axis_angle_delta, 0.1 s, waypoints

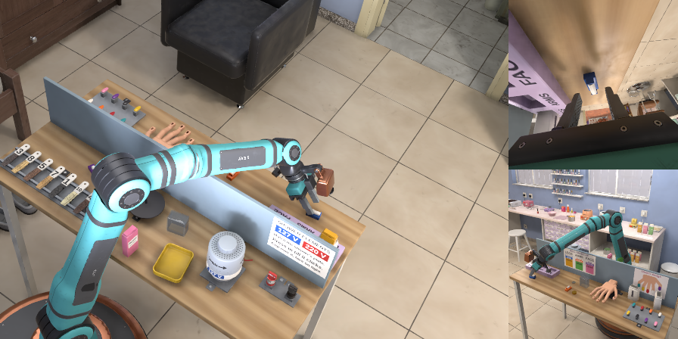R 749 -430 48, 9 -58 -81, 99 16 0, 44. Base. Camera -483 -758 1583, 61 27 -75, 53 -84 13

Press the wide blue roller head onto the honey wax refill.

position: 0.2 -1.2 -2.9; rotation: -0.08 0.82 0.56 0.1
base: 0.0 0.1 0.0
